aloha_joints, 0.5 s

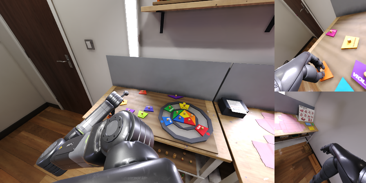R joints 19 128 27 92 125 -90 17, 313 -387 552, 0 0 -100, 100 0 0, 96, tips 15 -12 123, 21 106 124, 4 106 125, -13 107 122, -28 104 102. L joints -54 12 74 127 22 -100 82, -81 601 41, 0 0 -100, 64 -77 0, 5, tips 15 -36 125, 24 -55 126, 6 -56 126, -10 -40 66, -21 -39 60. Torso joints 277. Base. Head 79 36. Camera 30 86 582, 12 80 -59, 98 -19 -5
[-0.950, 0.201, 1.295, 2.223, 0.381, -1.746, 1.435, 0.05, 0.015, -0.036, 0.125, 0.024, -0.055, 0.126, 0.006, -0.056, 0.126, -0.010, -0.040, 0.066, -0.021, -0.039, 0.060, 0.338, 2.235, 0.464, 1.598, 2.186, -1.568, 0.302, 1.00, 0.015, -0.012, 0.123, 0.021, 0.106, 0.124, 0.004, 0.106, 0.125, -0.013, 0.107, 0.122, -0.028, 0.104, 0.102, 0.277, 0.000, 0.000, 0.000, 1.381, 0.622]

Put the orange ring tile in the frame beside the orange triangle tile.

[-0.959, 0.234, 1.351, 2.264, 0.428, -1.823, 1.433, 0.00, 0.016, -0.040, 0.123, 0.023, -0.054, 0.125, 0.006, -0.056, 0.125, -0.010, -0.040, 0.063, -0.021, -0.039, 0.057, 0.337, 2.235, 0.464, 1.598, 2.186, -1.567, 0.302, 1.00, 0.015, -0.012, 0.123, 0.021, 0.106, 0.124, 0.004, 0.106, 0.125, -0.013, 0.107, 0.122, -0.028, 0.104, 0.102, 0.277, 0.000, 0.000, 0.000, 1.380, 0.621]
